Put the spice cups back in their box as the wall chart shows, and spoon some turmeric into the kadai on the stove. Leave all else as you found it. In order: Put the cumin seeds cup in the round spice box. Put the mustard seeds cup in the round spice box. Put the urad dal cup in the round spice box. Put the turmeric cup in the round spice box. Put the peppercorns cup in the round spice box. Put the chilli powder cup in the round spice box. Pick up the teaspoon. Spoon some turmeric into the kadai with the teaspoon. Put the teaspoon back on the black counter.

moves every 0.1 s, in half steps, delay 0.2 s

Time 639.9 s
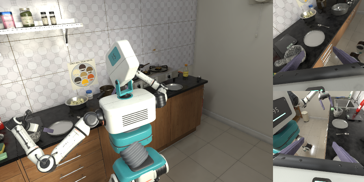C523 R452656590447563443435512575128e548655609 L331676511510568573598508480128e376674429

hold
R500496500 L500496500
R500482500e500482500 L500482500e500482500
R500466500e500464500 L500466500e500464500
R500452500e500454500 L500452500e500454500
R500448500e498452502 L500448500e496452501
R500452500e498456502 L500452500e496456501
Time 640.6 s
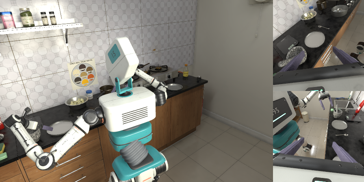C523 R452649590447563443435512575128e548648609 L331670511510568573598508480128e376667429

R500462500e500462500 L500462500e500462500
R500462500e500462500 L500462500e500462500
R500462500e500462500 L500462500e500462500
R500472500e502466498 L500472500e504466499
R500488500e504480499 L500488500e506480499
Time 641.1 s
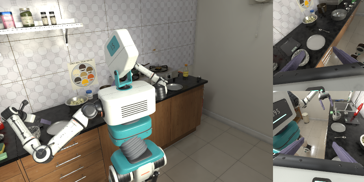C523 R452638590447563443435512575128e548637609 L331658511510568573598508480128e376656429

R500498500
hold
hold
hold
R501492504500504500460
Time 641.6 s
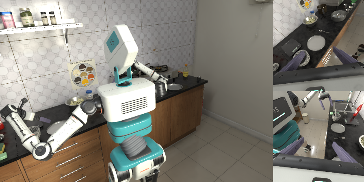C523 R452636590447563443435512575128e549634609 L331656511510568573598508480128e377654429

R500484510500510498460
R494478521501520496460
R487476534501530496500
R478484549501534496500
R470492557501536496460
R465498560499538494460
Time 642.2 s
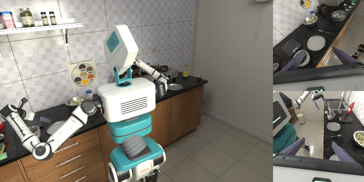C523 R450631596439565454450514585101e550630609 L331656511510568573598508480128e377654429

R463498562501538494460
R463500562501538494472
R467500563501538496500
R474502558501538496500
R479500551501538494500
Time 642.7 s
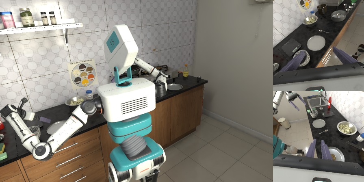C523 R441631612431568477483516597023e547626610 L331656511510568573598508480128e377653429

R487500542501538494500
R495500536503538496500
R507502526503538495500
R517500518501536494500
R527500508499536494500
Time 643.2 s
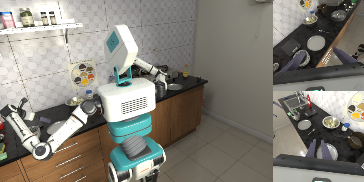C523 R437631625430572502518515597023e547621610 L331656511510568573598508480128e377653429

R536502501501538494500
R545502491501538494500
R553502482501538494500
R555508481499536494500
R552514484499536494500
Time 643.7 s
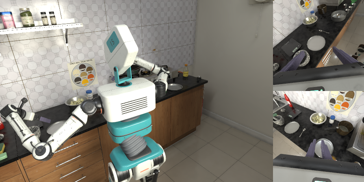C523 R447632625439575526551512585023e554617609 L331656511510568573598508480128e377653429

R547520489499538494500
R542526492499538494500
R538534495499536494500
R533540501499536494500
R527548506499538494500
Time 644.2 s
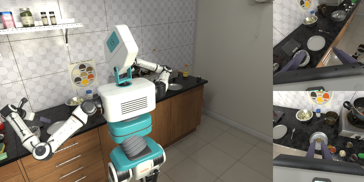C523 R460637621456578545578509562023e556615608 L331656511510568573598508480128e377653429

R523552509499538494500
R518558512502538492500
R516562513502536492500e468500508
R513560515499534494500e471486504
R513552515501532496500e475474501
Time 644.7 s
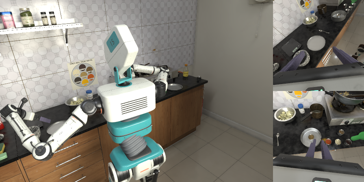C523 R466651623479579557595503531023e548617610 L331656511510568573598508480128e377653429

R510540510501524496500e479482502
R505524505500514498500e485490501
R504512503e494490499
R502504500500502500500e498498500
hold
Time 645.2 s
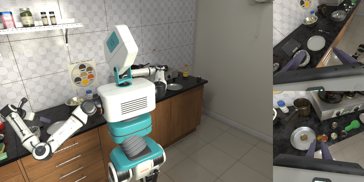C523 R469662626494580560600500509023e544612610 L331656511510568573598508480128e377654429

hold
R507500507502502500500
R517502516504504501500
R534502532508508500500
R552502547515512499500
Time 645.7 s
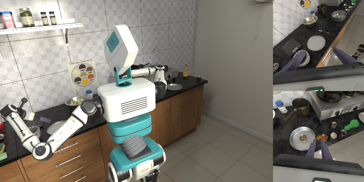C523 R470662628495579561600500508023e545613610 L331656511510568573598508480128e376654429

R567504563518518500500
R576504569520520500500
R571502563521518498500
R559502553516516499500e535504489
R541502537512512500500
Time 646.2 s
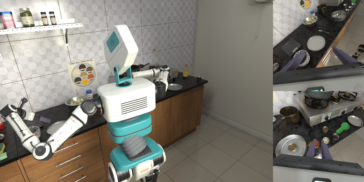C523 R486663642505569572600500493023e558616607 L331656511510568573598508480128e376654429

R526498524508506500500
R513500509 L500500500
R504500503
hold
hold
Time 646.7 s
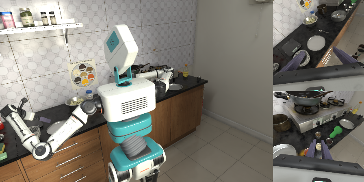C523 R495663650510563577599500487023e562617606 L331656511510568573598508480128e377653429

R499506506498500500500
R499512514494496499500
R500522529488492500500
R501530543484488501500
R501538555480484500500
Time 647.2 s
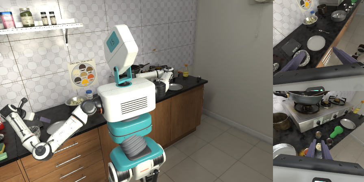C523 R494666653509567574599499489023e564617605 L331656511510568573598508480128e377653429

R500544561476482499500
R501546566473480501500
R501548566473480501500
R501548566474480499500
R499546563474480499500
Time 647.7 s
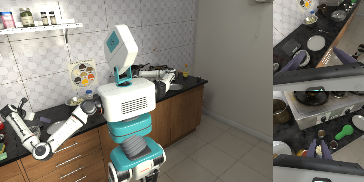C523 R495678670498582557600498506023e566620604 L331656511510568573598508480128e377653429

R499538555478484500500
R501532545482486500500
R500524531487490502500
R500514520494494501500
hold
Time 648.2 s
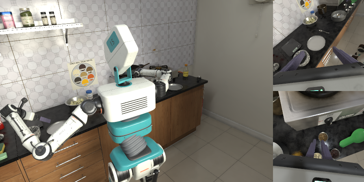C523 R495688683492592539598500520023e557622608 L331656511510568573598508480128e377653429

hold
R500500500500500500500
hold
hold
R499508504
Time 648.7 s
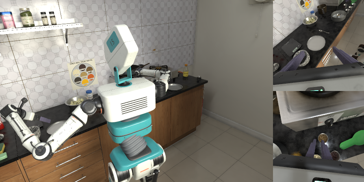C523 R495688684492592538598500521023e556623608 L331656511510568573598508480128e377653429

R498520508e494500501
R497536516
R494548521
R495556524
R495552524
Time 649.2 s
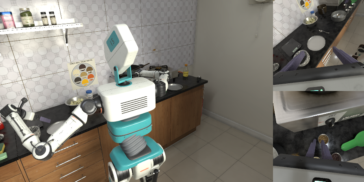C523 R494695687492592538598500521023e553625609 L331656511510568573598508480128e377653429

R496540518
R496524509
R497510504
R502502502
hold
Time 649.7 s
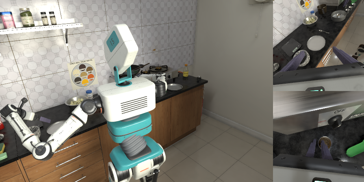C523 R493705691492592538598500521023e547629610 L331656511510568573598508480128e377653429

R500500500500500500477
R500500500
hold
hold
hold
hold
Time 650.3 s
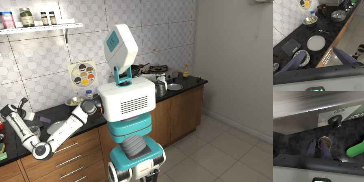C523 R493705691492592538598500521010e547629610 L331656511510568573598508480128e377653429

hold
hold
hold
hold
R500492498500500498500
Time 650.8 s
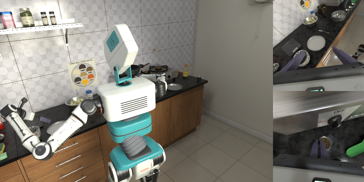C523 R493705691492592538598500521007e547629610 L331656511510568573598508480128e377653429

R503478495499500496500
R506456493499500494500
R509438487497500493500
R504420478
R497416467498500498500
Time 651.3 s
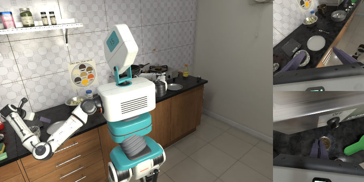C523 R494698690495592538598497521007e549625610 L331656511510568573598508480128e377653429

R472438447500502498500
R447468430
R434490423498504500500
R428498424498504500500e473488505
R420500433498504500500
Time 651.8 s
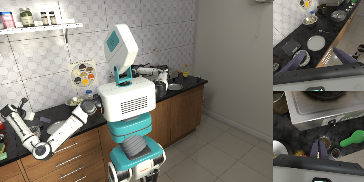C523 R487683677497593538598495520007e551619609 L331656511510568573598508480128e377653429

R412502441
R406502450500504500500
R404502458
R401500464500502502500
R404502470500502502500
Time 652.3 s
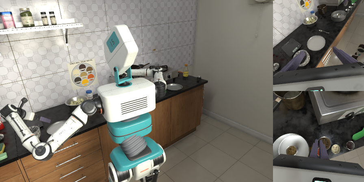C523 R464683660499593537599495516007e534618611 L331656511510568573598508480128e376654429

R415502477500502500500
R430500484500502500500
R451500490
R471500494
R486500497
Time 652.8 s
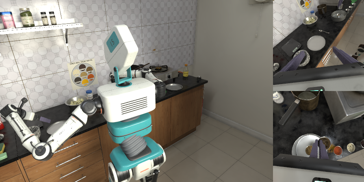C523 R441683654500593537599495514007e513618608 L331656511510568573598508480128e376654429

hold
hold
R500500500500502500500
hold
hold
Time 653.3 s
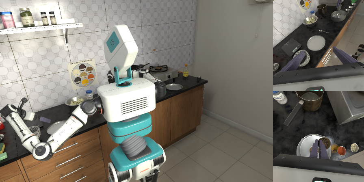C523 R439683653499593537599495514007e511618608 L331656511510568573598508480128e376654429

hold
hold
hold
R500508500
R500520502
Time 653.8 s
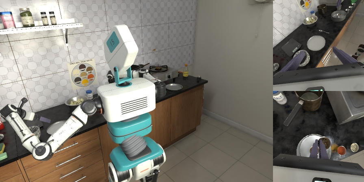C523 R439683653500593537599495513007e511618608 L331656511510568573598508480128e376654429

R498532502
R498540502
R500540500
R500536500
R500534500
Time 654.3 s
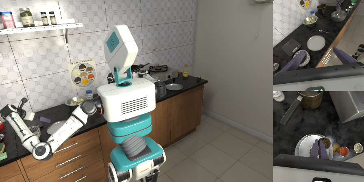C523 R438692653500593537599495513007e510623608 L331656511510568573598508480128e376654429

R500534500
R498532500
R500530500
R500526500
R500520500
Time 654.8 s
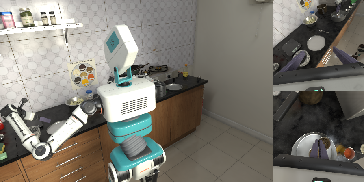C523 R438701653500593537599495513007e510627607 L331656511510568573598508480128e376654429

hold
hold
R500500500
R500500500
R500500500500500500510
R500500500500500500507
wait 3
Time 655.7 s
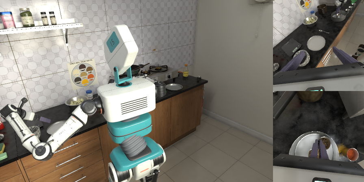C523 R438703653500593537599495513007e510629607 L331656511510568573598508480128e376654429

hold
R500498498
R501492496
R499480494
R501462486
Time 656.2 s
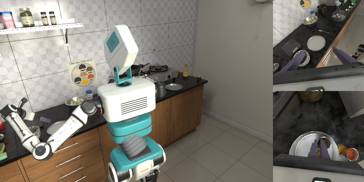C523 R438703653500593537599495513014e510628607 L331656511510568573598508480128e376654429

R504446478500500500510
R522436480
R548436487
R573458503498502502500e576472516
R592484517e591482513
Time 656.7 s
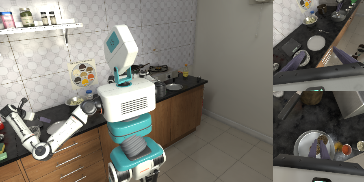C523 R442690649499593537599495513014e518621609 L331656511510568573598508480128e376654429

R601500525498502502500
R601504527
R598502528498504500500
R599504526496504499500
R597504526496502501500
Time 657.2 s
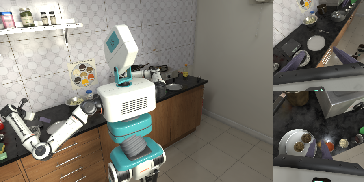C523 R467687654498593537599497512024e543619611 L331656511510568573598508480128e376653429

R599504526498502502500
R599502526
R597502526498502502500
R596504528
R595504525498504502500e559498469
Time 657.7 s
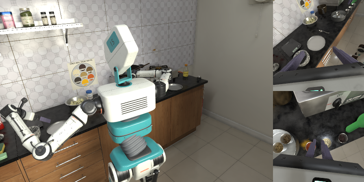C523 R493687661498594535599499510024e565620605 L331656511510568573598508480128e376653429

R581502523e546496475
R564500517e535498479
R545502511
R529500508
R515500505
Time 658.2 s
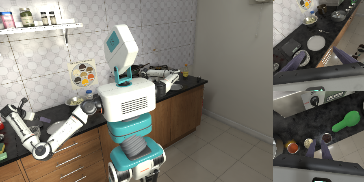C523 R515688667497594533600500508024e577620599 L331656511510568573598508480128e376654429

hold
hold
hold
R497508504
R498520508
R499538514
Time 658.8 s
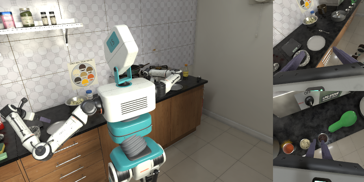C523 R518688668497594533600500508024e577621598 L331656511510568573598508480128e376654429

R500550518
R500556520
R498554520
R499540516
R498524510
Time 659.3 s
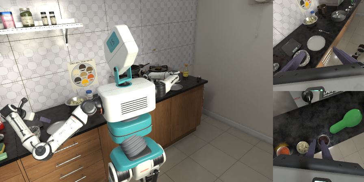C523 R517700672498594533600500508024e573625601 L331656511510568573598508480128e376654429

R499510504
R500504500
hold
R500500500500500500477
hold
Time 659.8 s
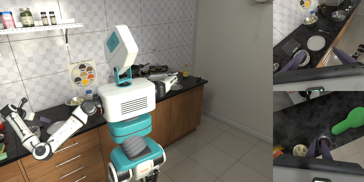C523 R517705674498594533600500508024e572626601 L331656511510568573598508480128e376654429

hold
hold
hold
hold
R500502500
hold
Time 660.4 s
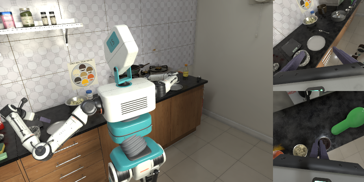C523 R517705674498594533600500508007e572626601 L331656511510568573598508480128e376654429

hold
hold
R500492500
R500478500498500498500
R502454500497500493500
R500434498498500491500
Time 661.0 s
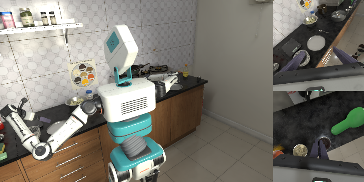C523 R517704674498594533600500508006e572625601 L331656511510568573598508480128e376654429

R489418496e493468507
R473414492498496498500e487464505
R440438486500488500500
R411472476500480500500
R395492473500478498500
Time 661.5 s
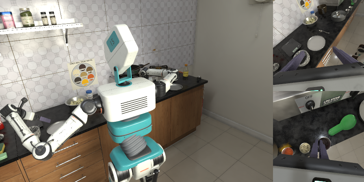C523 R513684673501595532599495510007e569618603 L331656511510568573598508480128e376654429

R394500470500478500500
R394502470500478502500
R395500473500478502500
R395500473500478500500
R394502470500478500500
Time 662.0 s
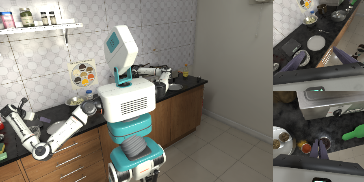C523 R485683665495595531595495530007e553618609 L331656511510568573598508480128e376654429

R394502470500478500500e427494510
R394500470500478500500
R394498470502478502500
R396502471502478502500
R395500473502480500500
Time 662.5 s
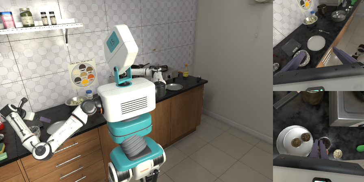C523 R456683657489595529587495549007e532618611 L331656511510568573598508480128e377653429

R400500471500480500500
R411500474500482502500
R429500479502484502500
R450500486502488500500
R467500491500494500500
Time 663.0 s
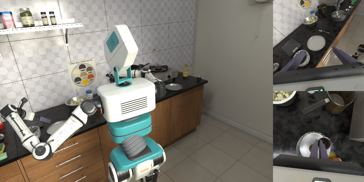C523 R430683650483595527576495564007e512619608 L331656511510568573598508480128e376653429

R485500495
hold
hold
hold
R500500500500498500500
